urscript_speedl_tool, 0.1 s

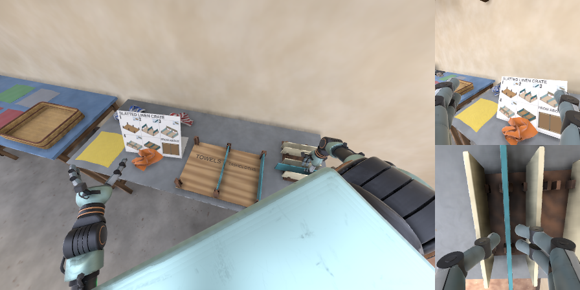R 538 800 398, 0 100 0, 22 0 97, 21, tips 0 -19 145, 12 19 147, -12 19 147. L -421 468 237, -32 5 95, 94 17 31, 126, tips 0 75 145, 12 -74 147, -12 -74 147. Base. Head -25 55. Camera 903, 0 82 57, 100 0 0

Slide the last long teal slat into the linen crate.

speedl(in_tool([0.004, 0.002, 0.023, 0.00, 0.00, 0.00]), a=5) # right
rq_move(212) # right
set_thumb([0.000, 0.000, 0.000]) # right
set_index([0.000, 0.000, 0.000]) # right
set_middle([0.000, 0.000, 0.000]) # right
speedl(in_tool([0.000, 0.000, 0.000, 0.00, 0.00, 0.00]), a=5) # left
rq_move(0) # left
set_thumb([0.000, 0.000, 0.000]) # left
set_index([0.000, 0.000, 0.000]) # left
set_middle([0.000, 0.000, 0.000]) # left
set_base([0.000, 0.000, 0.00])
set_head([0.00, 0.00])
